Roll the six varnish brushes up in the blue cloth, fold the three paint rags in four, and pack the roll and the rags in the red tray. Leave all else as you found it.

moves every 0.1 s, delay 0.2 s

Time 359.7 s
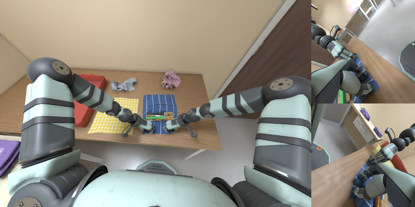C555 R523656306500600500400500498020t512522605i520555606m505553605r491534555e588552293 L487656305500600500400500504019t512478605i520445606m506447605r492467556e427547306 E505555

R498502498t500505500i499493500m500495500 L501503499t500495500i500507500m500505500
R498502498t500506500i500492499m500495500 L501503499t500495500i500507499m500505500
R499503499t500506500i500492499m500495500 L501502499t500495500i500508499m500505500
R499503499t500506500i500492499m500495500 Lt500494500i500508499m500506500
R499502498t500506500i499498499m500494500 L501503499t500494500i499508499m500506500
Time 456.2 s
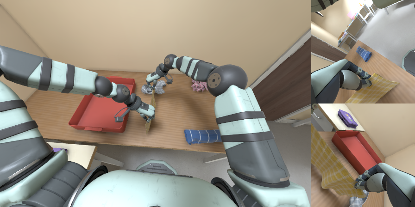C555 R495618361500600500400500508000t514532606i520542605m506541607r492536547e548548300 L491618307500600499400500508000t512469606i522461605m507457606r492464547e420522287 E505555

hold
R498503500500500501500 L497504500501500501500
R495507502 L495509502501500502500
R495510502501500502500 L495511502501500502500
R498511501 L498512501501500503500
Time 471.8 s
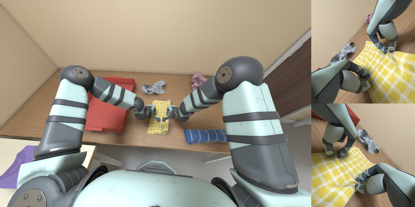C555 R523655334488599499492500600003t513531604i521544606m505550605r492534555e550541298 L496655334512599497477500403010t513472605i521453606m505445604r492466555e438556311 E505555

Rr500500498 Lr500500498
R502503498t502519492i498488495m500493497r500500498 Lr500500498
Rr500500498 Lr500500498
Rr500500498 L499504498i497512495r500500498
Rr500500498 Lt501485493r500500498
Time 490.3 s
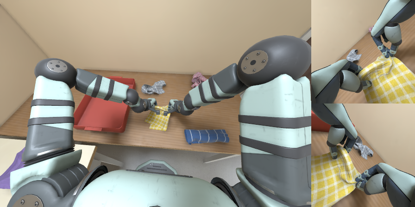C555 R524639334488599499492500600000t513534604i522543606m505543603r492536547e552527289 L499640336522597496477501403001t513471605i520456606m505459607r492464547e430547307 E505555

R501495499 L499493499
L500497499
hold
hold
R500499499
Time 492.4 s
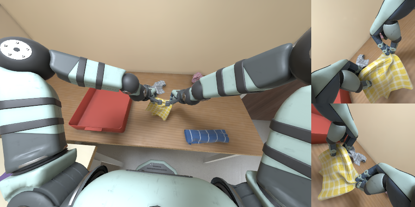C555 R525619334488599500492499600000t513534604i522543606m505543603r492536547e556513276 L498619336515599496476500403001t513471605i520456606m505459607r492464547e430532300 E505555

hold
hold
hold
hold
hold
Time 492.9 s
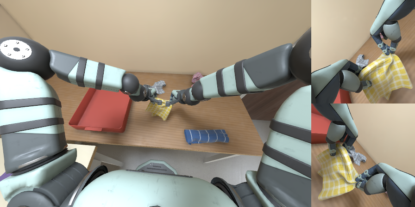C555 R525619334488599500492499600000t513534604i522543606m505543603r492536547e556513276 L498619336515599496476500403001t513471605i520456606m505459607r492464547e430532300 E505555

hold
hold
hold
hold
hold
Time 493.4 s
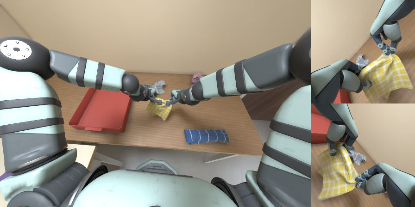C555 R525619334488599500492499600000t513534604i522543606m505543603r492536547e556513276 L498619336515599496476500403001t513471605i520456606m505459607r492464547e430532300 E505555

hold
hold
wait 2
R500503498498500500500 L500505498499500501500
R500507497497500500500 L501512497
R500509498497500500500 L501515497498499502500
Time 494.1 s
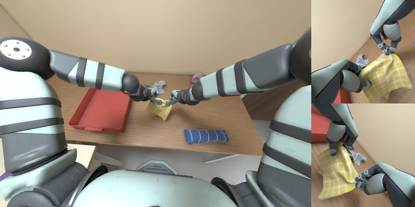C555 R525619334488599500492499600000t513534604i522543606m505543603r492536547e556513276 L498619336515599496476500403001t513471605i520456606m505459607r492464547e430532300 E505555

R500510499497500500500 L501515499497499502500
R500512501496500500500 L501514501496500502500
R501514504494500500500 L501514503495500501500
R501515508494500501500 L500514506494500501500
R501516511494501501500 L500515510493500501500
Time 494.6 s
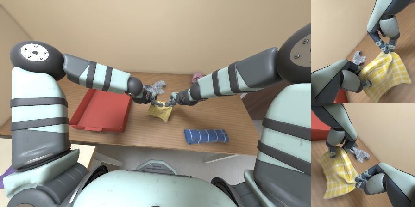C555 R524624334488599493492506599000t513534604i522543606m505543603r492536547e555517280 L498627336512599491477494403001t513471605i520456605m505459607r492464547e434535303 E505555

R501516512493500500500 L501515511493500500500
R501516512493500500500 L501515511493500500500
R501515513493500501500 L501514511493500500500m499513493
R501515513493500501500 L501513512493500501500
R502515513493500501500 L501513512493500501500i497511496
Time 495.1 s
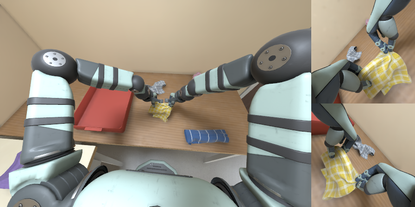C555 R525634339487597480492519598000t513534604i522543606m505543603r492536547e556525288 L499635341511597478477481404001t513471605i520456605m505459607r492464547e436542306 E505555

R502515514493500500500 L501514512493500500500
R501514515493500500500 L501513513493500500500
R501514515493500501500 L501512514493500501500
R501513515493500501500 L501511513493500501500
R502512514493500500500 L501511513493500500500
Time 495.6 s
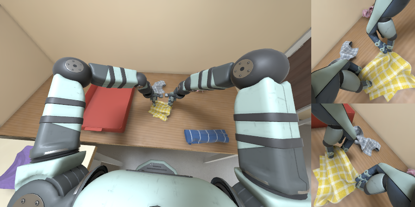C555 R526642347486593466492533594000t513534604i522543606m505543603r492536547e555536295 L499643348510593465477468408001t513471605i521457606m506459607r492464547e441549309 E505555

R502510514494500500500 L501510513494500500500
R501509514495500500500 L501508513495500501500
R501508513496500501500 L501507513496500501500
R501508513497500501500 L500507512496500500500
R501507513497500500500 L500506511497500500500
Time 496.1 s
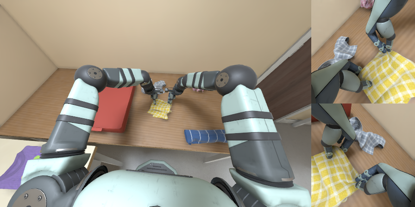C555 R526649355485588455491545589000t513534604i522543606m505543603r492536547e554550300 L500649355508588454478456413001t513472605i521457606m506459607r492464547e449557312 E505555

R501505511497500500500 L500505510497500500500
R501502505 L500503506
L500500501
R500499499
hold
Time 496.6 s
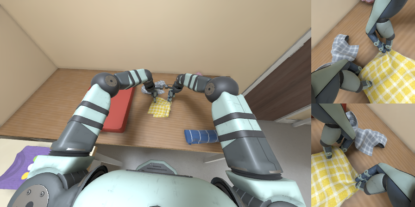C555 R527652361484585450491550586000t513534604i522543606m505543603r492536547e552560302 L500652361508585448477451416001t513472605i521457606m506459607r492464547e457564312 E505555

hold
hold
R500499498
hold
Rt501515493i496491496m500498499r500500501 Lt502478492i497508497m498510494
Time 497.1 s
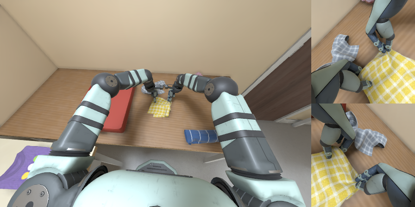C555 R527652362484585450491549587000t513534604i522543606m505543603r492536547e552561303 L500652361508585448478451416001t513472605i521457606m506459607r492464547e457564312 E505555

Rt500502498i499502499m500506501r500499504 Lt500492497i499496500m500497498r500501503
Rt499487500i499514500m500516502r500498506 Lt500507499i500484501m500484499r500502506
Rt500481501i500517500m500518502r500499505 Lt499513499i500483499m500481499r500501505
Rt500481502i500517500r500499505 Lt499516500i499484498m499481499r500501505
Rt500490501i499509500 Lt499509500i499492499m499490500
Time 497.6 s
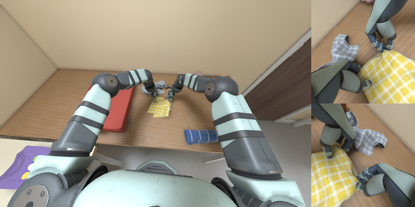C555 R527652362484585450491549587010t513530603i521550606m505553604r492535551e552560303 L500652361508585448478451416011t513472604i521448607m506450605r492466551e457564312 E505555

L500499498t500503500m499496500
Lr500500501
Li500501500
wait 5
R500499500 L500499499
R500498501 L500498501
R500497502 L500497503
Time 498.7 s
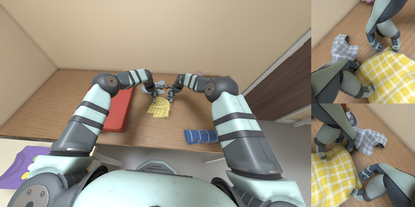C555 R527652362484585450491549587035t513515605i520563606m505563605r492534555e552560303 L500652361508585448478451416035t513484604i520437605m506437605r492466555e457564312 E505555

R501496502 L500495504
R501494502 L500492503
R500492503501498499500 L500490503502502500500
R500487503504494499500 L497487504504505501500
R502481502507490499500 L493482505507509501500
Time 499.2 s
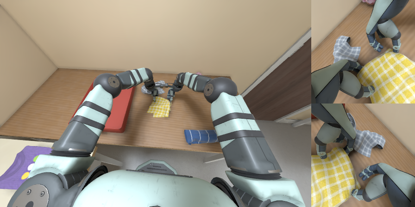C555 R527651364484585450491549587035t513515605i520563606m505563605r492534555e551561303 L500650363508585448478451416035t513484604i520437605m506437605r492466555e458564312 E505555

R504478501509488498500 L490477505510513501500
R503479500510487498500 L487477503510514500500
R501483499510486500500 L485479501509514499500
R499489497508485502500 L485483498507515497500e476489498
R497493495506484503500 L485486495506516496500e472492497
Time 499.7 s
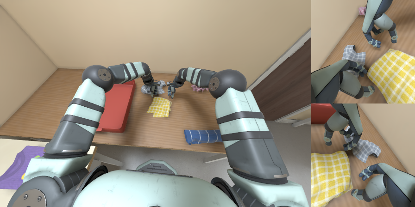C555 R528642366495591460476538589035t513515605i520563606m505563605r492534555e552552301 L496641367499592460462462415035t513484604i520437605m506437605r492466555e453555311 E505555

R494494493506483504500 L484487492505517495500
R492494490506483505500 L483487488505517495500
R491495488506483504500 L482488486506517495500
R489496486506483504500 L481490485506517495500
R488496486506483505500 L481492484505517495500
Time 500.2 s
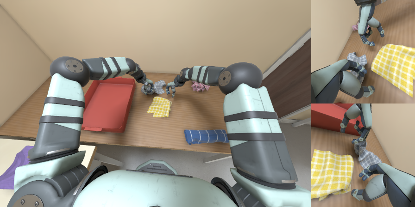C555 R526637364500596471447524581035t513515605i520563606m505563605r492534555e555546299 L487633365495596472435476428035t513484604i520437605m506437605r492466555e437547308 E505555

R488497486506483505500 L483493483505517495500
R488498486506484504500 L484495483505517495500
R487499486506484503500 L485497484505516496500
R486500487505484503500 L486498484504516497500
R485501486504484502500 L487499484504516498500
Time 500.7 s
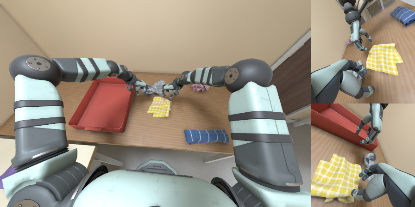C555 R520636357500599483422511562035t513515605i520563606m505563605r492534555e557542298 L478629357498599484414490451035t513484604i520437605m506437605r492466555e421543302 E505555

R484503485504484501500 L488500484504516498500
R483504485504485501500 L489499484504515499500
R482505485504485501500 L489499483503515499500
R482506485504486501500 L490499483503514499500
R482506485504487501500 L491499484503513499500
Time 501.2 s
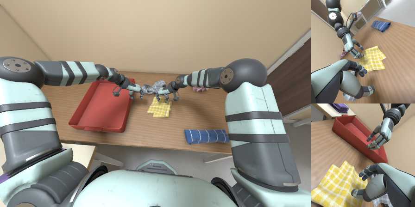C555 R511637350501600492407504536035t513515605i520563606m505563605r492534555e554543298 L470629349498600493402497479035t513484604i520437605m506437605r492466555e414541298 E505555

R482506485503487501500 L492499484503513499500
R482506486503488501500 L493499485503512499500
R487505490503491501500 L495500488502509500500
R495502495 L498499494501504500500
R500500498
